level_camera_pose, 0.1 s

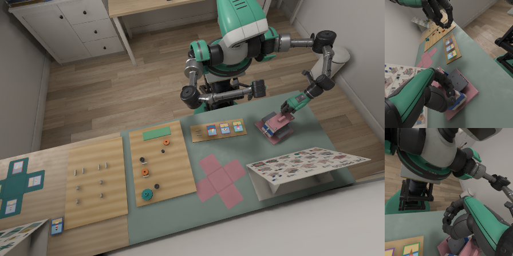R 278 817 575, 0 100 0, 38 1 92, 16, tips 15 32 124, 24 63 125, 5 64 125, -10 43 56, -22 42 51. L 497 898 539, 2 100 0, 93 -2 36, 18, tips 15 -31 124, 24 -63 125, 6 -65 126, -10 -42 56, -22 -42 51. Base. Camera 1021, -3 90 43, 100 4 0
R570704394500600500538501592016t500500500i500500500m500500500r500500500l500500500 L624725385502600500593498536018t500500500i500500500m500500500r500500500l500500500 B500500500

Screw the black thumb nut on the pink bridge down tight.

R570704394500600500538500592001t502520492i498489496m500489495r500499500 L624725385501600501599499516004t501500500i500499500m500501500
